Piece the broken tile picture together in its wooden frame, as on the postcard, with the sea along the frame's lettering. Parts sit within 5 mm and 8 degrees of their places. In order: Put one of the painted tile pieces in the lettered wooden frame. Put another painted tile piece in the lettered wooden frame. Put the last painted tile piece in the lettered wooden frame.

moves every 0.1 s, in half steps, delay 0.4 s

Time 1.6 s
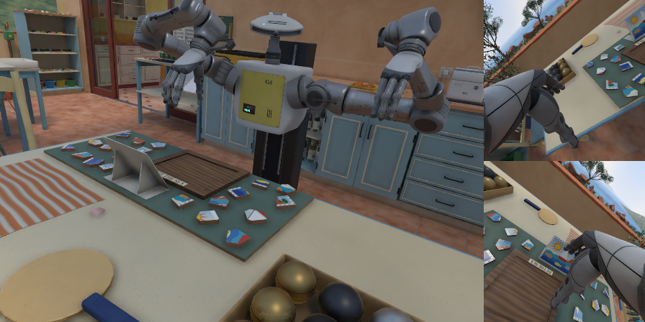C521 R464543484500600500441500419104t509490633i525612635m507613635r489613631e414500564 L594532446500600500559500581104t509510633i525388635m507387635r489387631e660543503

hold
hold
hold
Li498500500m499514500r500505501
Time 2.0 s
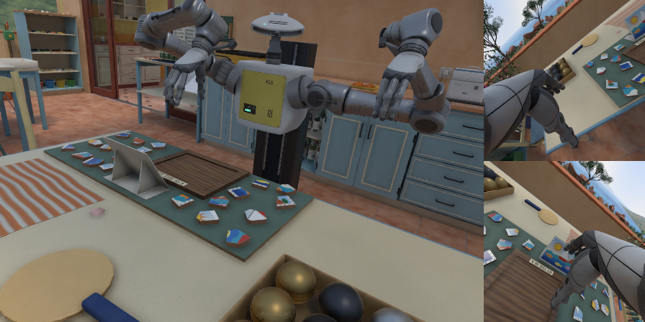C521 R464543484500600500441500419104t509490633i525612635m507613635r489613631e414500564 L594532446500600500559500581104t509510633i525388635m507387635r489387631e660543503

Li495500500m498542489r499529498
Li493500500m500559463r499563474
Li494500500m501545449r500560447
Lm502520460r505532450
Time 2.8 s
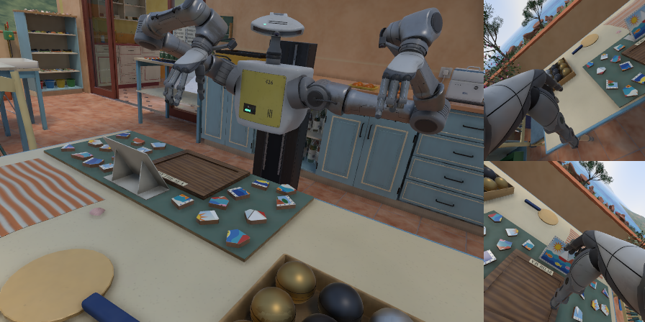C521 R464543484500600500441500419104t509490633i525612635m507613635r489613631e414500564 L594532446500600500559500581073t509510633i517388634m506453583r489457579e660543503

hold
Ri499500500m500493500r500498500
Ri496500500m499472494r499479500
Ri493500500m499447474r499445485
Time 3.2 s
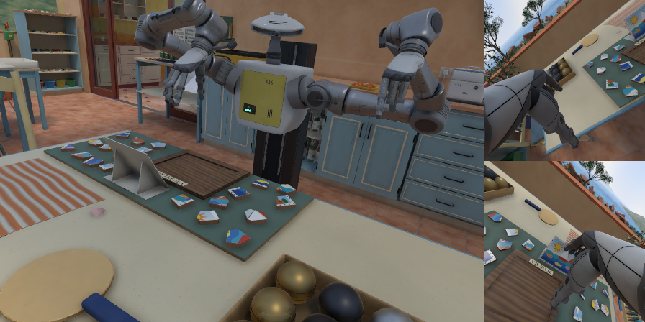C521 R464543484500600500441500419104t509490633i525612635m507613635r489613631e414500564 L594532446500600500559500581073t509510633i517388634m506453581r489457572e660543503

Ri493500499m500446451r500438458
Rm501469459r501459445
Ri498502499m501490478r502487459
Rm501498492
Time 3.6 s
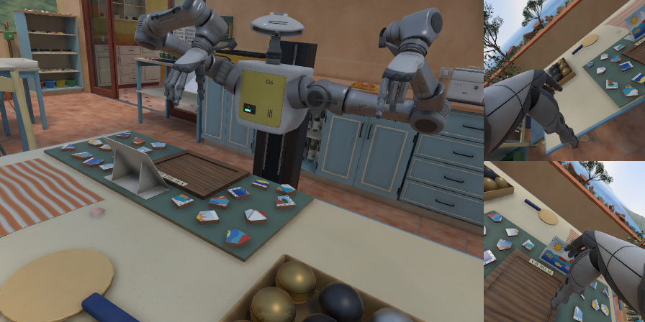C521 R464543484500600500441500419089t509490633i521612635m506579626r488584630e414500564 L594532446500600500559500581073t509510633i517388634m506453581r489457571e660543503

Rm500499494r501500494
Rr500500498
Rm500500498
hold
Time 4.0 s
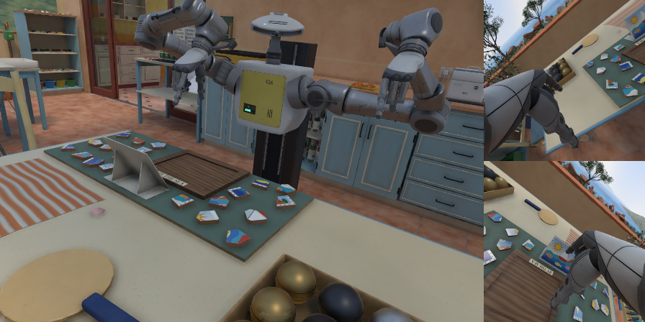C521 R464543484500600500441500419072t509490633i516609635m507547584r489544573e414500564 L594532446500600500559500581073t509510633i517388634m506453581r489457571e660543503

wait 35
R503502505501500496500
R510510509502498490500
R519518515504496482500e489516504
R530522521504494472500e484520509
R541526528507492463500e477532511
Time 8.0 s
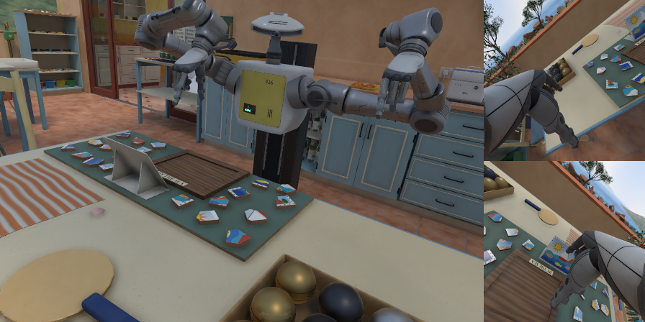C521 R464543484500600500441500419072t509490633i516609635m507547580r489544571e414500564 L594532446500600500559500581073t509510633i517388634m506453581r489457571e660543503

R551528536508492455500e472540514
R560524543511494445500e467548519
R569514549513496435500e464556522
R572500554515498425500e460562530
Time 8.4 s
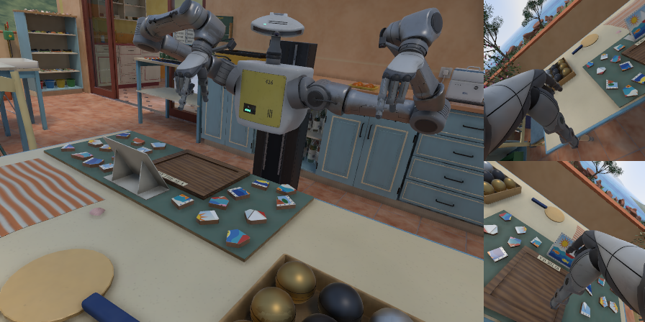C521 R469547487515599504445511418072t509490633i516609635m507547580r489544571e411505566 L594532446500600500559500581073t509510633i517388634m506453581r489457571e660543503

R571480557517502418500e459568536
R563460556521508410500e460574540
R550438551524514403500e461582546
R528418539528520398500e460582557
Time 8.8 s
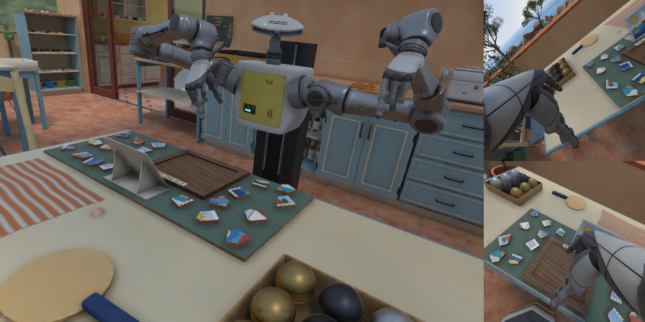C521 R484551496552585512458538417072t509490633i516609635m507547580r489544571e404514571 L594532446500600500559500581073t509510633i517388634m506453581r489457571e660543503

R500404525533528393500e462582565
R468392505540536390500e466580568
R432390482546542390500e475582566
R396396460552548389500e478570567
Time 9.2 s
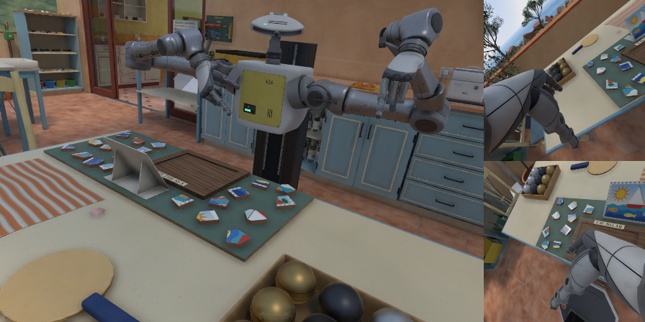C521 R498539507592536516486568428072t509490633i516609635m507547580r489544571e396528580 L594532446500600500559500581073t509510633i517388634m506453581r489457571e660543503

R361408443557554388500e482558570
R331430432563556389500e488552561
R311450430564556390500e491540555
R301480436568556391500e493524550
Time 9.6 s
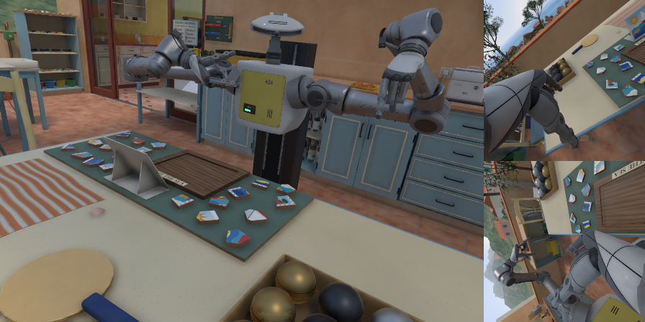C521 R490514505592462489528581449072t509490633i516609635m507547580r489544571e390541595 L594532446500600500559500581073t509510633i517388634m506453581r489457571e660543503

R303510446570554391500e495518540
R311536465572550391500e495510538
R329564487572548393500e497504532
R350588509571546395500e497500532
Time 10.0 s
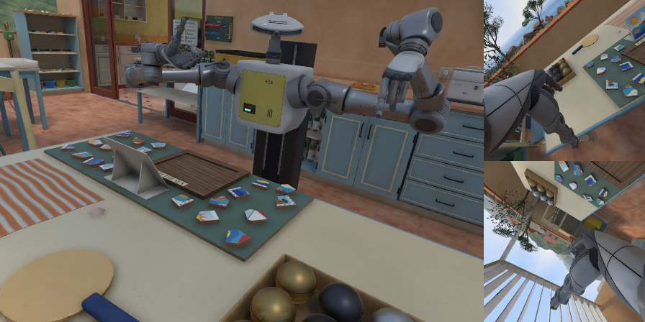C521 R447500486522431430573559465072t509490633i516609635m507547580r489544571e387547607 L594532446500600500559500581073t509510633i517388634m506453581r489457571e660543503

R369598533570546399500e498502536
R386602558568546401500e498494536
R403598580565548404500e498486545
R417588600562550408500e499486547
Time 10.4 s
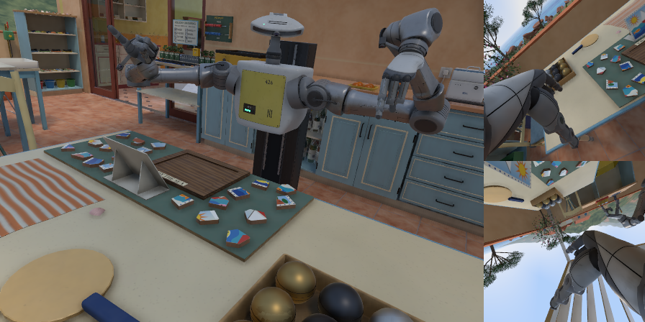C521 R412511480465474410589522459072t509490633i516609635m507547580r489544571e386547615 L594532446500600500559500581073t509510633i517388634m506453581r489457571e660543503

R433566614557550413500e501482549
R447550621551550420500e501476548
R460534620548548427500e502476544
R472516615542546436500e503476540
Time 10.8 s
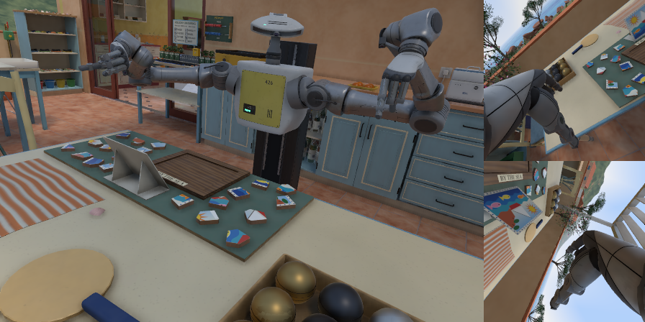C521 R387537496447555436570486430072t509490633i516609635m507547580r489544571e386545625 L594532446500600500559500581073t509510633i517388634m506453581r489457571e660543503

R484504605537540445500e506476538
R491498592531534454500e505482532
R497492577525528463500e505484524
R500492562521522472500e503486515
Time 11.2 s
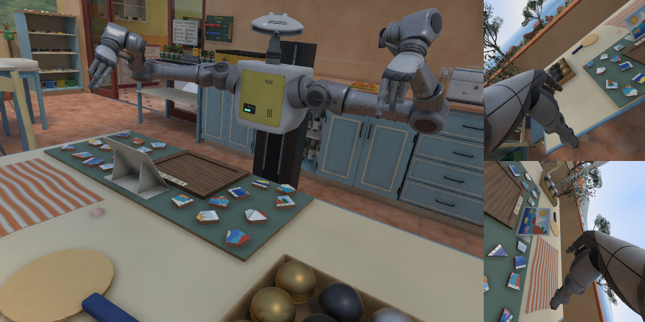C521 R380546518468590470539484409072t509490633i516609635m507547580r489544571e386541635 L594532446500600500559500581073t509510633i517388634m506453581r489457571e660543503

R502490546515516481500e502490509
R501492529511510488500e501490504
Re499500496
hold
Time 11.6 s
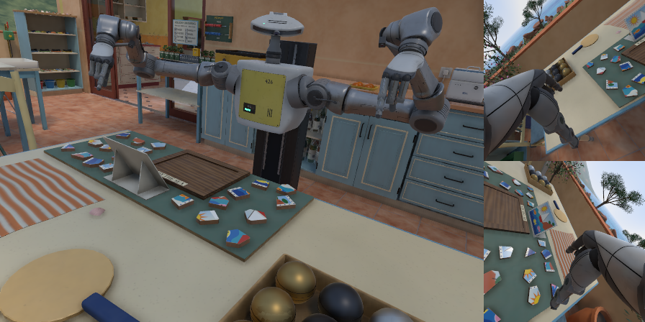C521 R379547538495600495512496401072t509490633i516609635m507547580r489544571e387538642 L594532446500600500559500581073t509510633i517388634m506453581r489457571e660543503

hold
hold
hold
hold
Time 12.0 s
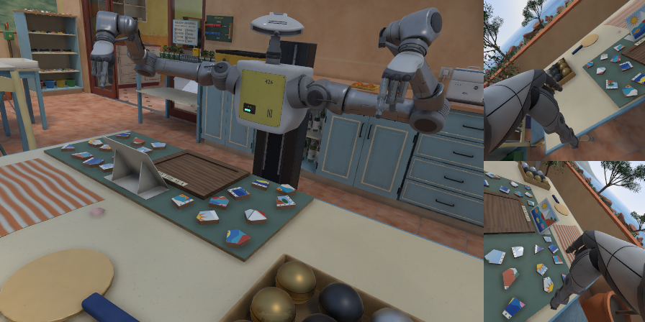C521 R379546542500600500507500400072t509490633i516609635m507547580r489544571e388537643 L594532446500600500559500581073t509510633i517388634m506453581r489457571e660543503

R501498504
R501496504
hold
hold
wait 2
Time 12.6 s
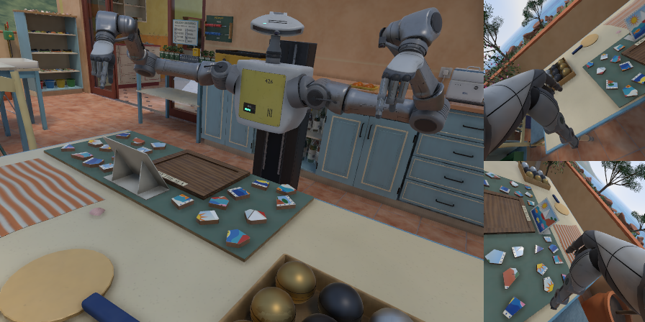C521 R379546542500600500507500400072t509490633i516609635m507547580r489544571e388536643 L594532446500600500559500581073t509510633i517388634m506453581r489457571e660543503

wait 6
R503504497500506500500t501503501i500499500 L498502501500508500500
R505510489498512500500t501507501i500496501 L493508503500520500500
R512522468498520500500t502510501i500494500 L481516502500536500500
R520530447500528500500t502510500i500494499 L469522501500550502500t501496500i500506501
R528540422500534500500t502509499 L457532500500560502500t501493501i500510501
R534548405498536501500t502509500i500498498 L447540500500562502500t502491501i500511501
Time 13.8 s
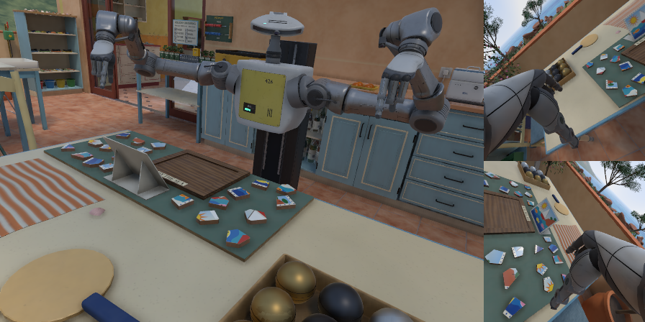C521 R380547541500600500503500400066t509493634i516605636m507547580r489544571e388537642 L593533446500600500564500577073t509510633i517388634m506453581r489457571e660544503

R536556396498536501500t502510500i500497499 L441546499500562502500t502490500i500510500
R539560394498534501500t501505500i500493500 L438550500500562502500t502490500i500505500
R539564392498534501500t501504500i500496500 L438554500500562502500t501492500i499505500
R539568392497536503500i500495500 L440558503499562504500t501496500i500504500
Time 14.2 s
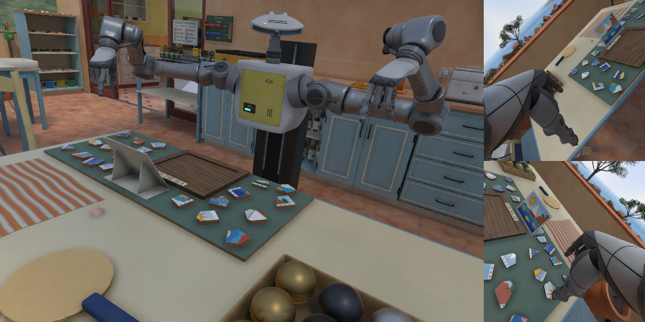C521 R384553529501600500484500401051t511505634i516598636m507547580r489544571e386542630 L586538446500600500586500551063t510505634i517397635m506453581r489457571e658544500

R539568394497536503500t500499500i500501500 L440562503499562504500t500498500
R538568398498536501500t500504500i500496500m500500499 L438564502500564502500t500494500i500507500m500500498r500499498
R533566411498536501500t500499500i500499500m500501500 L438566500500564502500t499500500i500501500m500500499r500499500
R527564428497536503500t499500500m500500501 L438566500501562502500t500501500i500499500r500500501
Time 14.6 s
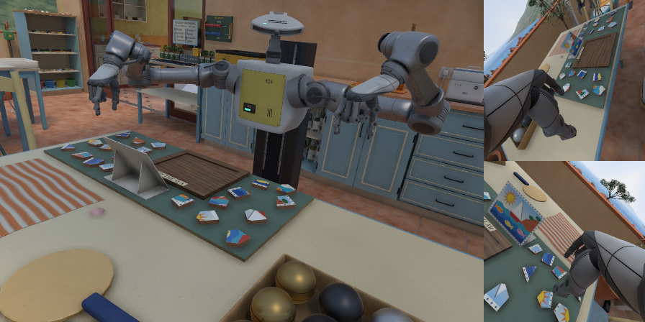C521 R392568504500600500457500410041t512513634i516592636m507547580r489544571e388552608 L572551445500600500600500503047t512492634i516406635m506453581r489457571e653542494

R520558449497532503500t500505500i500494500m500500499r500500499 L436566502501562502500t500502500i500497500m500500501
R511554470498528501500t500498500i500500499m500499500r500500501 L436564504500562502500
R505546489500520502500t500503500i500496500m500500499r500500499 L437560504500562502500
R500536498500510502500t500498500i500502500m500500501r500500501 L440558503500562502500e415530452
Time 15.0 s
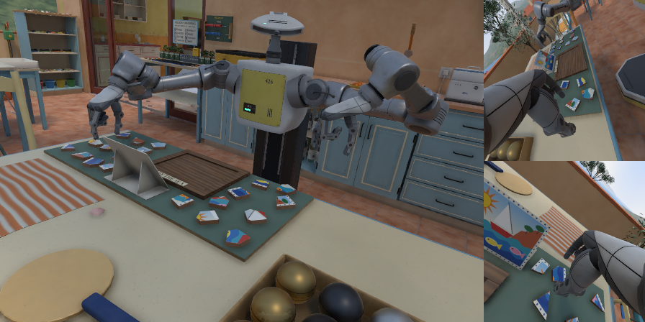C521 R399580486500600499438500422039t512513634i516590636m507547580r489544571e395560587 L561563445500600500593500464043t512490634i516409635m506453579r489456571e642545483

R502524500e502512499 L446556502500562500500e425496458
R500516502 L458550503498560500500e436482465
L471544501498556501500e441480470
L484540500500548502500e452480477
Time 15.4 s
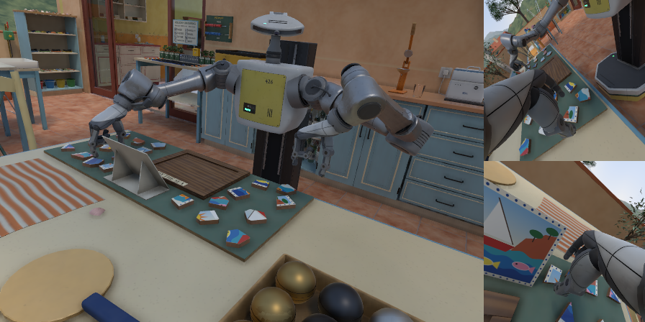C521 R401592480498600499425498434036t513515634i516587635m507547580r489544571e399566581 L546579444499600502564502423045t512491634i516407635m506453580r489457572e624556472

L491534502500532500500e470490487
L497528503500518500500e481494492
L499518504e491496496
L501510502e498498500
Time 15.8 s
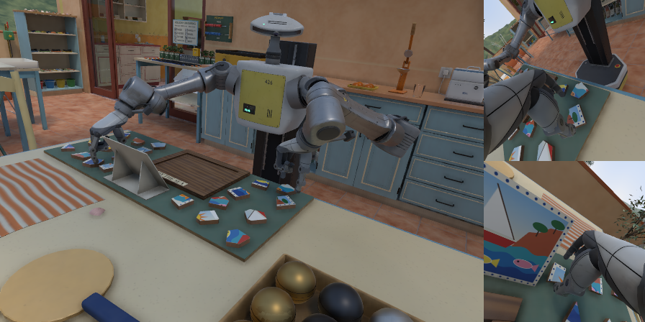C521 R401594480498600499425498434038t513514634i516588635m507547580r489544572e399567582 L540589444499600502529502404045t512491634i516407635m506453580r489457572e613552466

Le498500500
R499500504 L501500502498500500500
L500498502
hold
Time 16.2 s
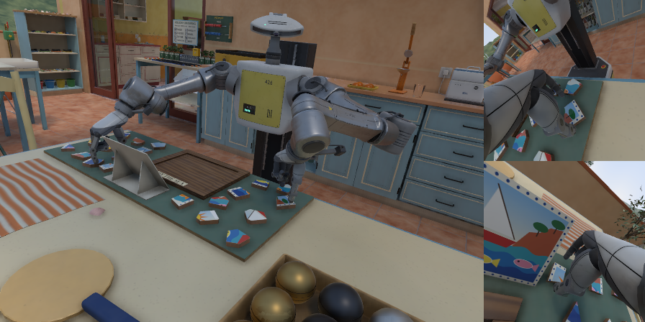C521 R401594480498600499425498434038t513514634i516588635m507547580r489544572e399567582 L539594444499600503521503402045t512491634i516407635m506453580r489457572e612551465

hold
hold
L499496504
hold
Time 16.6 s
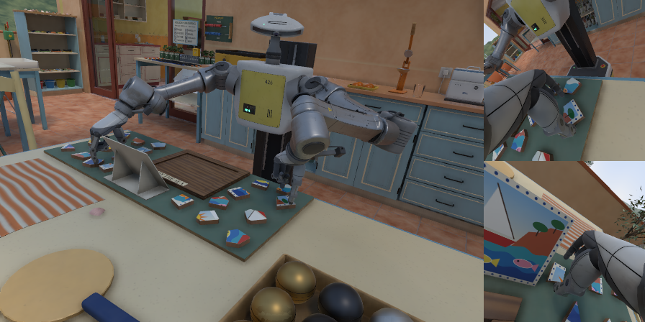C521 R401594480498600499425498434038t513514634i516588635m507547580r489544572e399567582 L539594444500600502521502402045t512491634i516407635m506453580r489457572e612550465

L499496504
L501496504
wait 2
R501500502
R500506502498502500500
R500510502
R500510502
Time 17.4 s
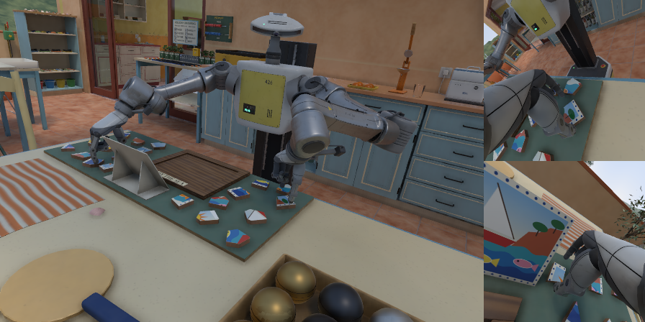C521 R401594480498600499425498434038t513514634i516588635m507547580r489544572e399567582 L539594444500600502521502402045t512491634i516407635m506453580r489457572e612550465

R500510502
R500510502
R500510502
R500508502
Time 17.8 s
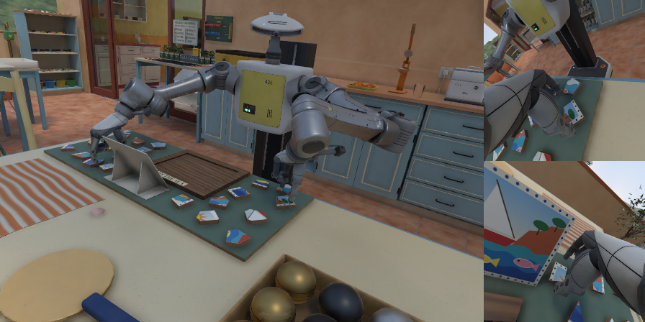C521 R401596480498600498424498435038t513514634i516588635m507547580r489544572e399568582 L539594444500600502521502402045t512491634i516407635m506453580r489457572e612550465

R500508502
R500506502
R500506502
R500506502
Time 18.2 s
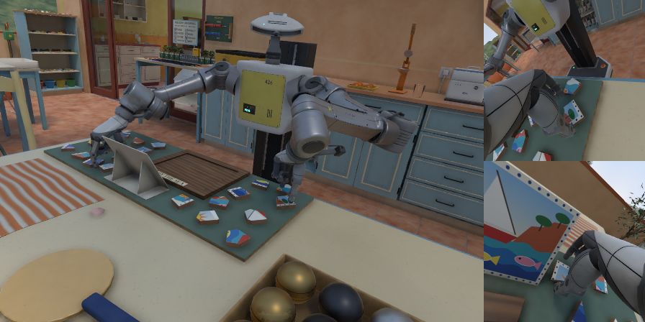C521 R401598480498600498424498435038t513514634i516588635m507547580r489544572e400569582 L539594444500600502521502402045t512491634i516407635m506453580r489457572e612550465

R500506502
R500504502
R501506502
R501506502
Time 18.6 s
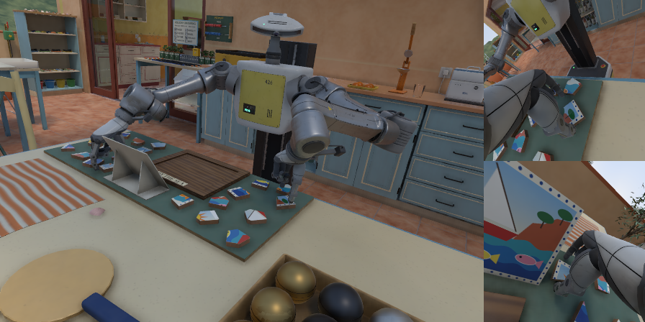C521 R401600480498600498424498435038t513514634i516588635m507547580r489544572e400570582 L539594444500600502521502402045t512491634i516407635m506453580r489457572e612550465

R500498502
R500498502
hold
hold
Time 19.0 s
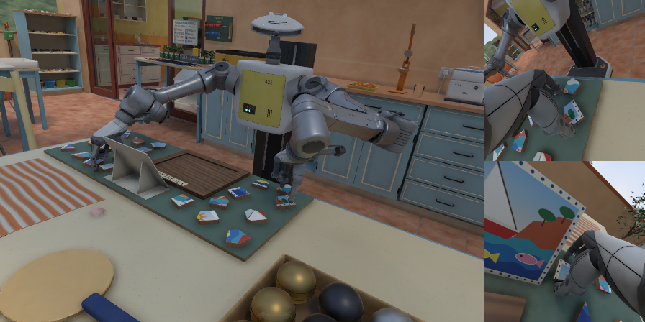C521 R401601480498600498424498435038t513514634i516588635m507547580r489544572e400571583 L539593445500600502521502402045t512491634i516407635m506453580r489457572e612550465

hold
hold
Ri500499500
Rt501503500i500495500
hold
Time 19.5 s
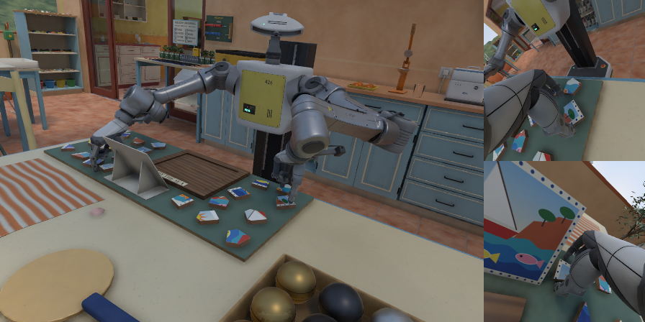C521 R401601479498600498424498435038t513514634i516588635m507547580r489544572e400571582 L539594444500600502521502402045t512491634i516407635m506453580r489457572e612550465

Ri500495500
Rt500502500i500495500
Rt500502500i500495500
Rt501503500i500495500
Rt501503500i500495500
Rt501504500i500495500
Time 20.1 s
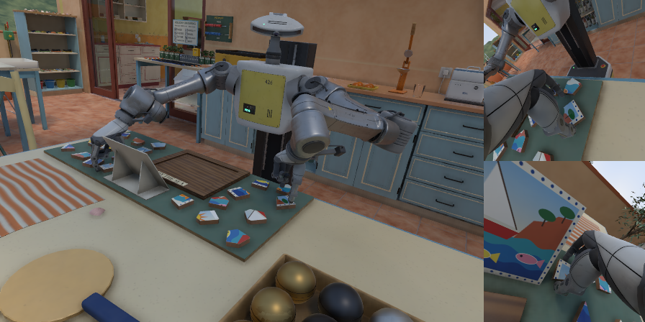C521 R401601480498600498424498435033t513516634i516583635m507547580r489544572e400571582 L539594444500600502521502402045t512491634i516407635m506453580r489457572e612550465

Rt500499500i500499500
Rt500504500i500496499m500500498r500500498
Rt500505500i500495499m500500496r500500497
Rt500507499i500495499r500500497
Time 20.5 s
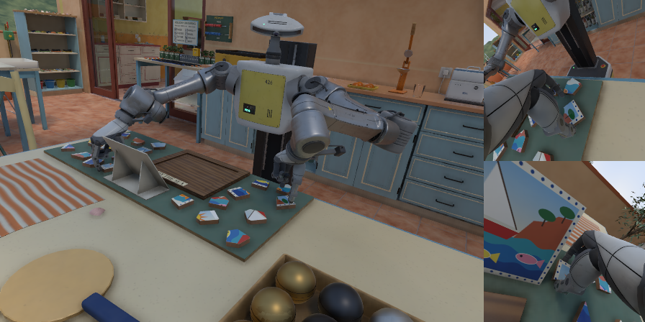C521 R401601479498600498424498435028t513518634i516577636m507547580r489544572e400571582 L539594444500600502521502402045t512491634i516407635m506453580r489457572e612550465

R499488504t500507499i500495499m500500497r500500497
R499476504t500506499m500500497r500500497
R501466502t500505499i501494499m500500497r500500497
R501462502500496500500t500505499m500500497r500501498
R502462509500482500500
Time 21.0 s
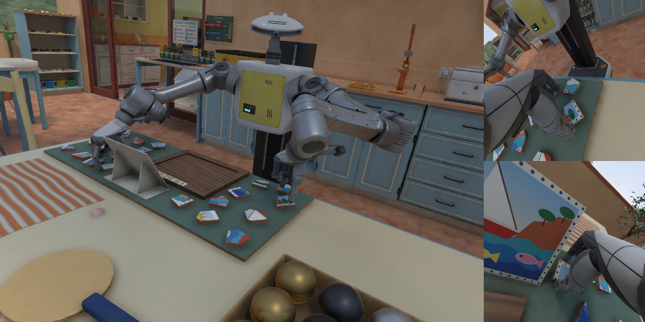C521 R401600480498600498424498435026t513520634i516577635m507547576r489544568e400571582 L539594444500600502521502402045t512491634i516407635m506453580r489457572e612550465

R504464517500466500500
R511470531498452500500
R515476542498444500500
R521484550498438500500
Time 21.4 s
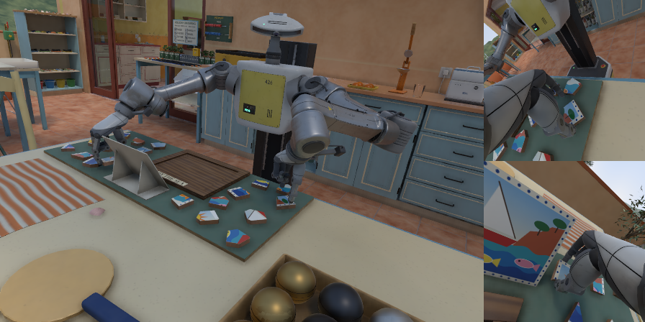C521 R401592480498600498430498428026t513519634i516576635m507547572r489544565e399567583 L539594444500600502521502402045t512491634i516407635m506453580r489457572e612550465

R525490553498436500500e473482574
R526494555499436498500e478482571
R526498555499438498500
R527498551499438498500
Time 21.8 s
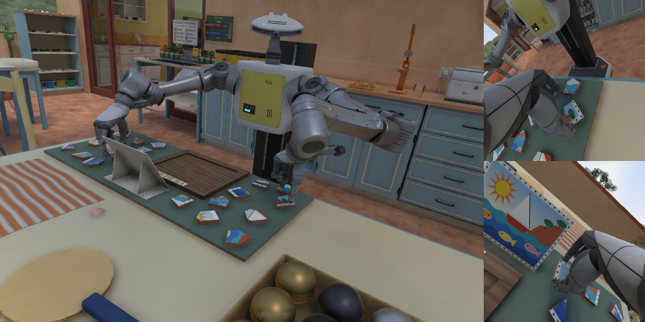C521 R404588487498600497459497409026t513519634i516576635m507547572r489545565e393564595 L539594444500600502521502402045t512491634i516407635m506453580r489457572e612550465

R530500548499438498500
R533498545499436498500t500506500r500500499
R533498543499436498500
R536498539501436496500
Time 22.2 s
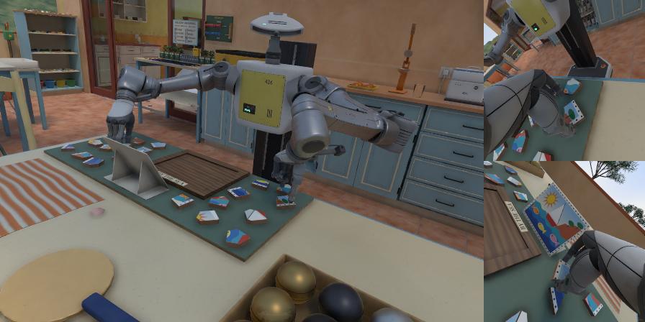C521 R410588498500600496502496400026t513519634i516576635m507547572r489545565e389561609 L539593445500600502521502402045t512491634i516407635m506453580r489457572e612550465

R537498535501438496500
R540498532500438498500t500506499
R543498528499436498500t500506499
R546498523501436496500t500506499
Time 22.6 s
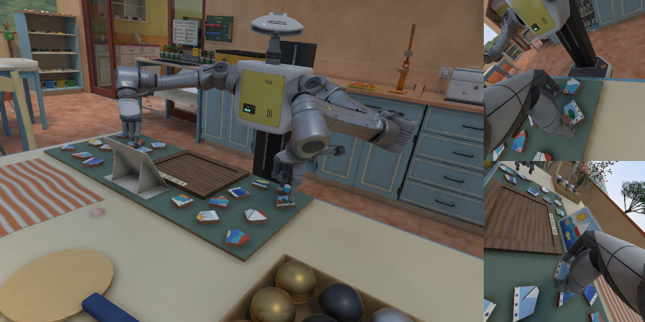C521 R418588507503600495551495414026t513519634i516576635m507547572r489545564e388558615 L539593445500600502521502402045t512491634i516407635m506453580r489457572e612550465

R547498519501436496500t500506499
R550498516500436498500t500506499
R552498514500438498500t500505499
R555498511500438498500t499505499
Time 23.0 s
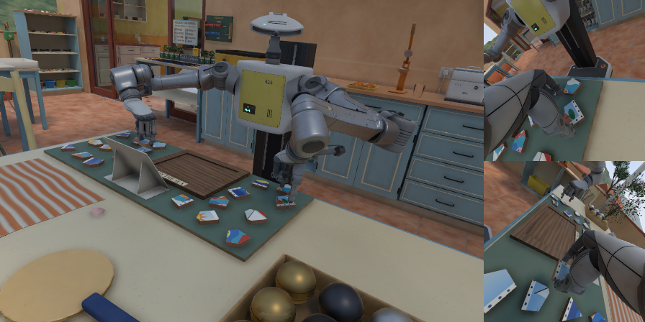C521 R425588512505600496580493440026t513520634i516576635m507547572r489545564e388558611 L539593445500600502521502402045t512491634i516407635m506453580r489457572e612550465

R556498507502436499500t499506499
R556498505502436499500t499506499
R559498503502436499500t499506499
R559500501502438499500t499506499
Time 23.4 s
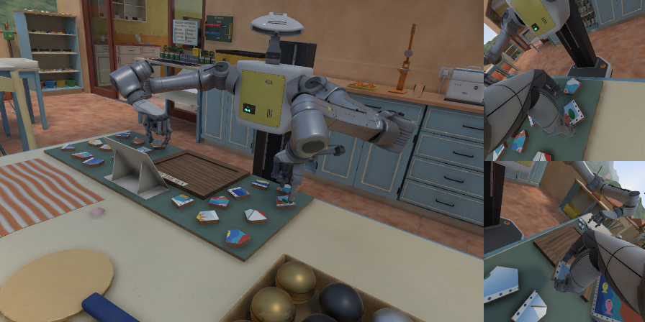C521 R436588515507600498598492480026t513519634i516576635m507547572r489545564e390560600 L539594444500600502521502402045t512491634i516407635m506453580r489457572e612550465

R560504499500438498500t499506499e533486417
R554508498500438498500t499506500e530462423
R546510498500438498500t499506500e526440430
R533512499502442500500t499506499e527438436
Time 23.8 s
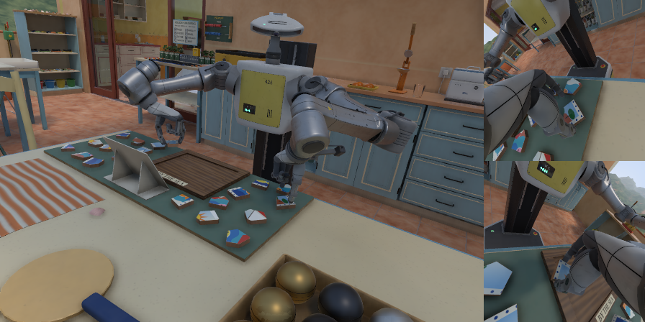C521 R449588516509600503595491530026t514520634i516576635m507547572r489545564e396561585 L539594444500600502521502402045t512491634i516407635m506453580r489457572e612550465

R520512501502448500500t499506499e527448447
R510512502500464500500t499506499e521462462
R503512503500480500500t499506499e513478478
R500510502500492500500t499506499e507486489
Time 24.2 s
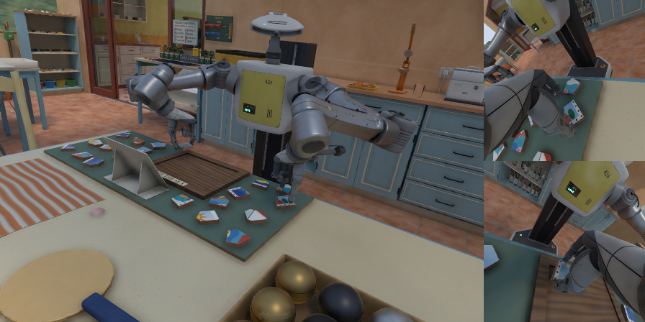C521 R457591515507600507573490567026t513520634i516576635m507547572r489545564e401550571 L540594444500600502521502402045t512491634i516407635m506453580r489457572e612550465

R500506502t499506499e504484493
Rt499506499
Rt499506499
Rt499506499
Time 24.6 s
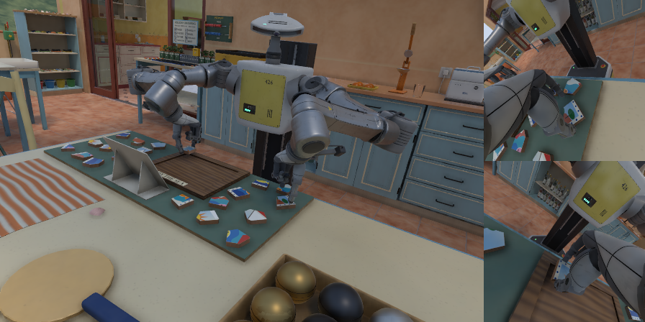C521 R458593515506599508563490577026t513520634i516576635m507547572r489545564e404545566 L539593444500600502521502402045t512491634i516407635m506453580r489457572e612550465

Rt499506499
Rt499505499
R497500503499498498500t499505499
R495502505t499506499
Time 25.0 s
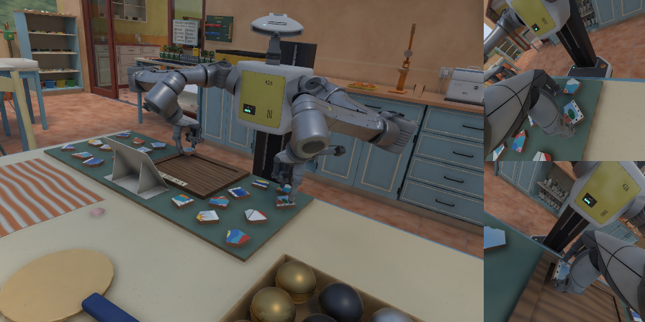C521 R458594515506599508564490577026t514520634i516576635m507547572r489545564e404543566 L539594444500600502521502402045t512491634i516407635m506453580r489457572e612550465

R493502504497498497500t499506500
R493500504t499506500
R495500505499500498500t499506499
R497500503499500498500t499506499
R497504503t499506499
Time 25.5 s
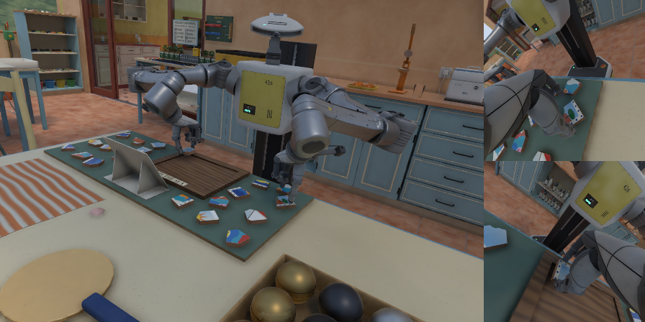C521 R457594515508599507562490578026t513519634i516576635m507547572r489545564e404544566 L539594444500600502521502402045t512491634i516407635m506453580r489457572e612551465

R499508504t499506499
R500512502t499506499
R500512502t499506499
R499510504t499506499
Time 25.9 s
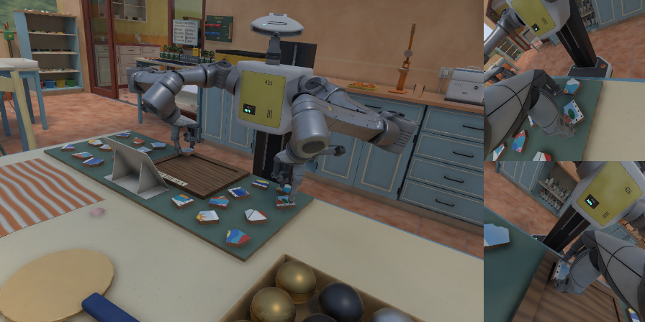C521 R457595515509599506562490578026t513519634i516576635m507547572r489545564e403544567 L539594444500600502521502402045t512491634i516407635m506453580r489457572e612551465

R501506506t499506499
R501502506t499506499
R499500506t499506499
Rt499506499
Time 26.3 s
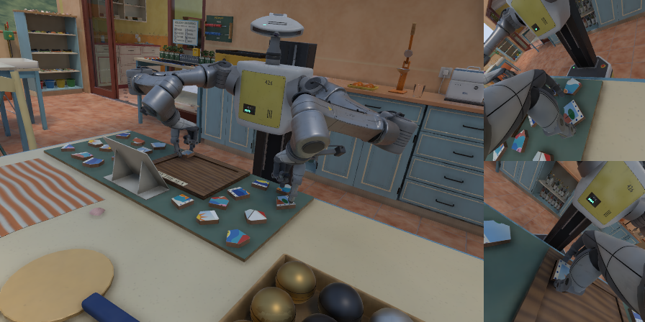C521 R457597515509599506562490578026t514520634i516576635m507547572r489545564e403546568 L539594444500600502521502402045t512491634i516407635m506453580r489457572e612551465

Rt499506499
Rt499505499
Rt499505499
Rt499506500
